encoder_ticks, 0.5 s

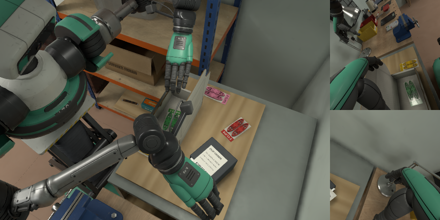R joints 112 16 -82 73 -110 86 -123, 598 3 292, 0 0 -100, 100 0 0, 96, tips 15 -12 123, 21 106 124, 4 106 125, -13 107 122, -28 104 102. L joints 112 94 -78 120 127 -83 -32, 342 289 268, -1 -3 -100, -42 91 -3, 96, tips 15 22 118, 21 -115 118, 4 -116 120, -12 -116 117, -28 -113 96. Torso joints 268. Base. Camera 652 -163 888, -34 43 -83, 81 58 -3
3321,2224,1110,2883,802,3027,650,96,15,-12,123,21,106,124,4,106,125,-13,107,122,-28,104,102,3324,3122,1157,3419,3491,1102,1682,96,15,22,118,21,-115,118,4,-116,120,-12,-116,117,-28,-113,96,268,0,0,2048

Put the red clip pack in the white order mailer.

3310,2226,1114,2887,793,3027,652,96,15,-12,123,21,106,124,4,106,125,-13,107,122,-28,104,102,3322,2990,1132,3194,3359,1126,1787,96,15,22,118,21,-115,118,4,-116,120,-12,-116,117,-28,-113,96,272,0,0,2048
